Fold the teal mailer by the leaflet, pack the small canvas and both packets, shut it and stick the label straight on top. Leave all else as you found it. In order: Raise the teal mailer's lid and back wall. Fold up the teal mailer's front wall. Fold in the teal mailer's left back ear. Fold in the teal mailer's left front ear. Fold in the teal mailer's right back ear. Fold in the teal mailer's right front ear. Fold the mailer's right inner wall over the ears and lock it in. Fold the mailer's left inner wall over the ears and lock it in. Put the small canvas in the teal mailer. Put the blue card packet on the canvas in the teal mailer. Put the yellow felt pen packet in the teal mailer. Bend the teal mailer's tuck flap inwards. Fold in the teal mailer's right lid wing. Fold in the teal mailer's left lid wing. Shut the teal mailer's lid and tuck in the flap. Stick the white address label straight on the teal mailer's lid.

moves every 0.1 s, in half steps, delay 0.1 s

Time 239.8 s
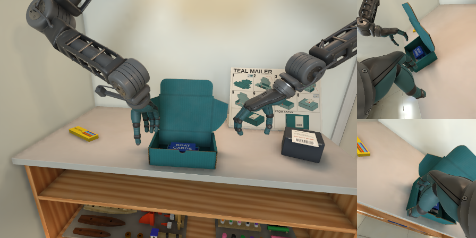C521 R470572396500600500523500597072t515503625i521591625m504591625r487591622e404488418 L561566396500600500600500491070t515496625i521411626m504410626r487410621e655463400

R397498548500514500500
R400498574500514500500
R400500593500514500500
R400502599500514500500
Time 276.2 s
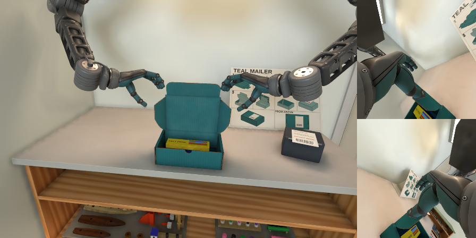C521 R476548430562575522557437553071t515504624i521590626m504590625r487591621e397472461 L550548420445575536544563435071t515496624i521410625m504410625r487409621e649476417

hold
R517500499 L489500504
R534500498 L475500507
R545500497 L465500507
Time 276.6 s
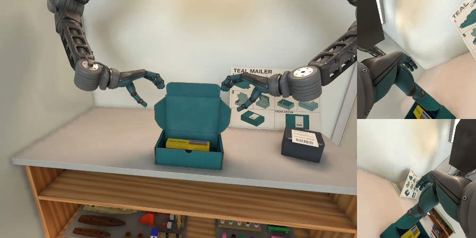C521 R477548430562575522557437553071t515504624i521590626m504590625r487591621e397473461 L549548421445575536544563436071t515496624i521410625m504410625r487409621e649477417

R545500491500498500500m500501500 L462502501500502500500t500501500i500499500
R540500482498490506500 L464502492497512497500
R531502477496482510500t500501500m500499500r500499500 L466502484494520492500t500500501i501500500m500501500
R526502480496482510500m500499500 L471502485492516491500t500499500i500501500
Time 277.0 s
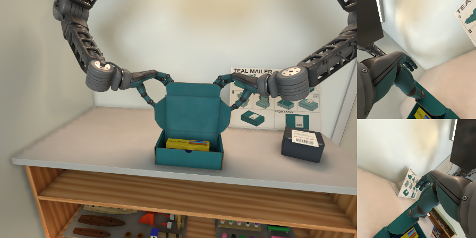C521 R486548429560576524556438555072t515504624i521590626m504591625r487591621e401479460 L542548421446576537542562434072t515496624i521410625m504410625r487409621e644483416

R523500486496490507500 L473500492495508493500t499499500
R524500491 L477502499498504496500
R519504490499500502500r500497500 L478504494497500497500i500502500r500503500
R512508481498508499500t499507500i500497500m500498500 L483508485499492502500t499494501i500505501m500502500
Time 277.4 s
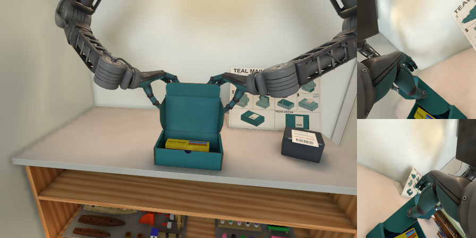C521 R491549426554580526555443561071t516503624i521590626m504590625r487590621e404485456 L537549419454580539540558429072t516497624i521410625m504411625r487409621e639488413

R504512474500518494500t499516500i500492500m500495500e514506512 L491512476500484506500t499487500i500508500m500504499
R498516469502526491500r500496500 L494516468503474508500t499488500i500506500m500503500r500505500
R498520466501530490500t498507500m500496500r500496500 L496520465505468510500t498494500m500502500r500506500
R496524465501532490500t498493500i500503500m500501500r500499500 L495524466505466510500t498505499i500496500r500501500
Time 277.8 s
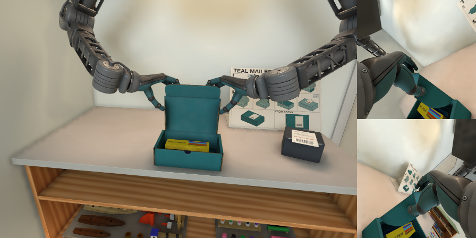C521 R492551420558578521560441555056t517513625i521584626m504586625r487588621e407486457 L534551414448578533546559433058t517489625i521418625m504414625r487412621e639489414

R495528469501532493500t498491500 L495528469502468507500e500500521
R497528473500530494500t497491499 L497528473500472506500t498507499
R500522479498524496500t498494499 L497524479500476503500t498505500m500499500
R501514487498514499500 L498514487500486503500
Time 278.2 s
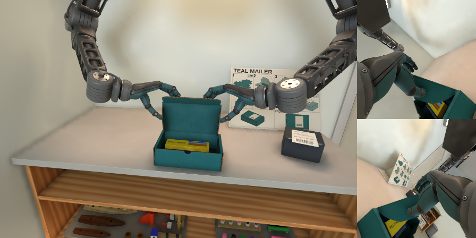C521 R492556413566575507567437540064t515507625i521586626m504586625r487587621e409487461 L533556407437575522556563446064t515493624i521414625m504414625r487413621e639488419

hold
Rt499500500
Rt499501500 Lt500499500
Rt499502500
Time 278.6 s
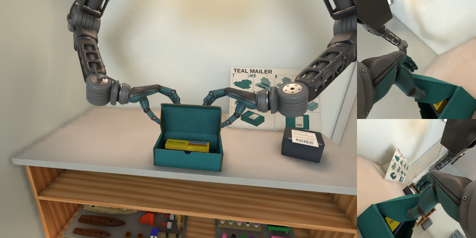C521 R492557411567575502569437536068t515504624i521586626m504587625r487587621e410487462 L533557406435574518558564449067t514496624i521414625m504413625r487413621e639488421

Lt500498501
R501502498501502498500t500503501r500497500 L498502499500498500500t501497501i500501500r500504500
R501510493500510500500t500507501i500498500m500498500r500494500 L495510493500490500500t501493500i500504500m500502500r500506500
R502520486500518500500t501510501i500496500 L492520488500482500500t501491500i500505500
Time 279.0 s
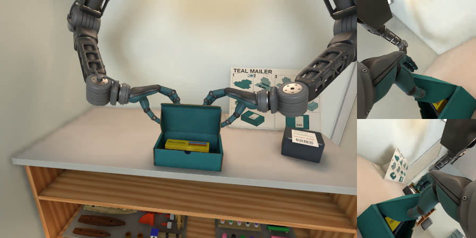C521 R492558411567574502569437535066t515505624i521586626m504587625r487585621e411487462 L533557405435574517559563450065t515494625i521414625m504413625r487415621e639488421

R502528483500526500500r500499500 L492528485500474500500r500501500
R502532480499528502500i500497500m500498500r500499500 L492532482498472499500t500492500i500503500m500503500r500501500
R503536481500530503500t500507500i500498500 L493536483498470496500i500503500
R503538481500528506500i500498500m500498500 L492538485500472494500t499493500m500503500
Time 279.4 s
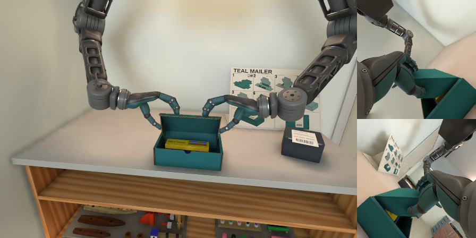C521 R492563407565575490575438523058t516510625i521582626m504584625r487585621e414488466 L531563401434575505568563461056t516489625i521419625m504416625r487416621e637489426

R503534487502526507500t499507499i500498500m500497500r500499500 L494536489500476494500t499495500r500501500
R504528490502520507500t499505499 L494530492500480494500t499497500i500499500
R502518494502512504500 L495518496500486494500t499499500
R503508497t500502500 Lt499500500
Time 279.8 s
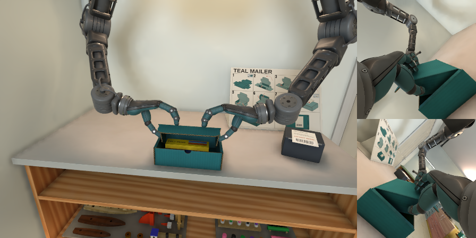C521 R492570404560578480580441509054t516512624i521580626m504583625r487584621e419489470 L531570399437577494576560473053t516487625i521420625m504418625r487416621e633491432

Ri500501500m500499500 L498502499500500500500i500499500
Rt500501500 L498500499m499500500
Lt500500499i500499500
Rt499501500i500501500
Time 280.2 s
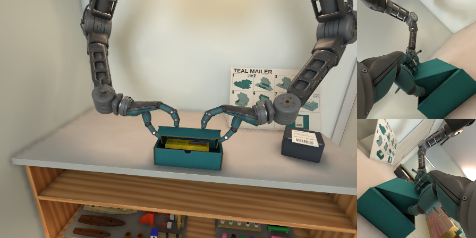C521 R492570404559578480580441508056t516511625i521581626m504582625r487584621e420489470 L530570398437578494576559474055t515489625i521419625m504418625r487417621e633491433

Lm500499500
Lt500499500
hold
Rt500501500
R496488502497494503500 L500502500499502502500t500499500i500498500m500499500r501499500
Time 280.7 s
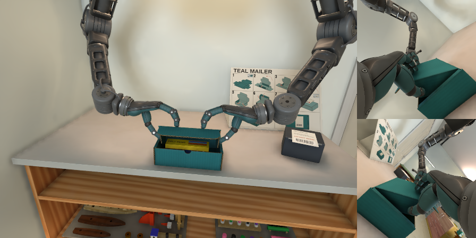C521 R492570404559578480580441509057t515510625i521582626m504582625r487584621e419489470 L530570398437578494576559474057t515490624i521419625m504417625r487417621e633491433

R487472502495486509500t500499500m500501500e474484496 L500506500500506503500t500502500i500495500m500496500r501496500
R484460500492476515500t500498500i500503500m500503500r500502500e460476488 L498510499502508504500t500505500i500492500m500494500r500494500
R486456498491470519500 L498512499502510504500t500506500m500494500r500495500
R495458493490462523500i500502500 L499512502503510505500t500506500r500496500
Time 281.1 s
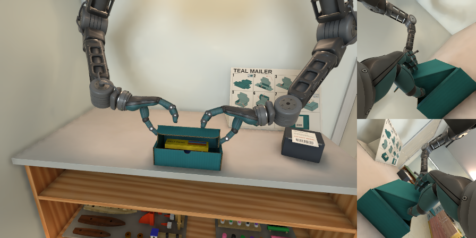C521 R490566404557581483582446518060t516508625i521582626m504583625r487584621e415486469 L530571398436577496574561471063t515492624i521414625m504414625r488412621e632492432

R505464488489456528500t500501500i500502500m500501500 L502512501503512505500t500503500
R516470482485448532500 L502510501503510503500t500501500i500499500
R523472480484440536500t499502500e496534419 L503510500500506500500
R527476481483438538500e519546415 L500510500500504500500r501502501
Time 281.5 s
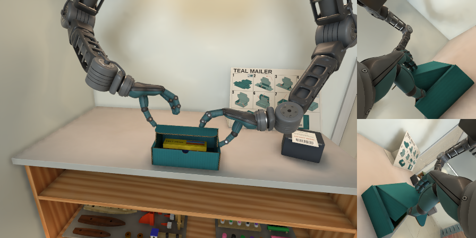C521 R490558402544589491581465548064t517506625i521585626m504585625r487586621e406485458 L530572399433574502570564467069t515495624i521411625m504409625r487407621e630494429

R529482483485440538500t497504500 Lt500503501
R526492486485440538500t499501500 L499506502t501505501r500504501
R525500490484440536500 Lt501507500m501501500r500504500
R527506494484442536500 Lt501508500r500505500
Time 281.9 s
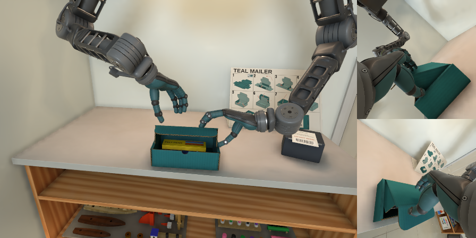C521 R495555399521598494558492581061t515509625i521585626m504585625r487586621e412495440 L530573399433574503569564466067t514492625i521410625m504409625r487407622e630495428

R525510496484444536500 Lt502509500
R524514497486454531500 Lt502509500r501505500
R520518499491466522500e537514440 Lt502510499
R513522501497480513500e518504455 Lt502511499r501505500
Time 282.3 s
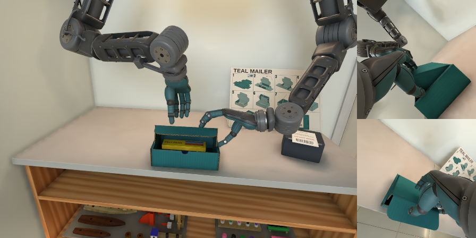C521 R499557397500599487521513597061t515509625i521585626m504585625r487586621e423502425 L530573399433574503569564466067t514492625i521410625m504410625r487408622e630494428

R504526498t500502500i500498500m500498500r500497500 Lt503511499
R502524501504500498500t500504500m500499500 Lt502512499
R498520499510500495500t500501500i500499500m500499500r500498500 Lt503513498i500499500m500499500
R498516496514500496500t500505500i500497500m500498500 L504502501t503513498
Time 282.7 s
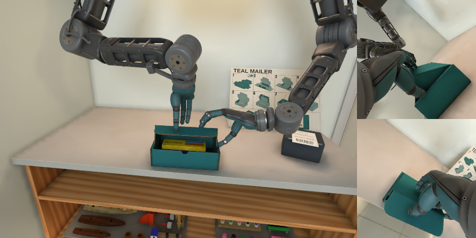C521 R501562397496599486512514598059t515510625i521584626m504584625r487584621e426503419 L530572399433574503569564466068t514493625i521410625m504410625r488409622e630494428

R498514496517500496500t501513499i500493500m500496500 L506490505500500497500t503514498r500501500e517488496
R500508497514500496500t502519498i500490499m500494499 L508478512497498492500r500497500
Rt501497500i500501500m500501500 L505468518495498488500t500503500
Rt500489500m500502500 L500472537492500479500t498493501
